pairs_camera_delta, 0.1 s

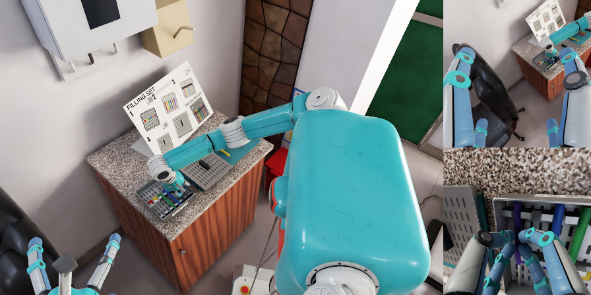R -164 167 1199, 22 46 86, -97 13 18, 12, tips 0 -13 123, 12 0 123, 0 12 123, -12 0 123. L -215 187 439, -32 -23 92, 75 -65 10, 126, tips 0 73 123, 73 0 123, 0 -73 123, -73 0 123. Base. Camera 1792, 1 -68 -74

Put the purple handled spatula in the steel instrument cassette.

R: position x=+0 y=+4 z=+4 rotation rx=+4.5 ry=+3.4 rz=-3.1 grip=+1 thumb thumb_x=+0 thumb_y=+0 thumb_z=+1 index index_x=+1 index_y=+0 index_z=+0 middle middle_x=+0 middle_y=+1 middle_z=+0 ring ring_x=-1 ring_y=+0 ring_z=+0 | L: position x=+0 y=+0 z=+0 | base forward=+0 left=+0 turn_left=+0.0
